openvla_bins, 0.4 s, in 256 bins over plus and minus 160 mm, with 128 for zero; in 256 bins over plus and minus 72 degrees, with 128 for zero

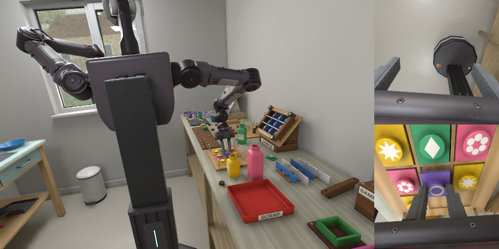R 237 158 1116, 15 98 -8, 98 -14 11, 27. L -506 -147 1140, 10 95 29, 99 -14 10, 110. Base. Camera 552, -10 -95 -30

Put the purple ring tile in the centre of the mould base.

129 136 130 128 128 128 54 128 128 128 128 128 128 255 128 128 128
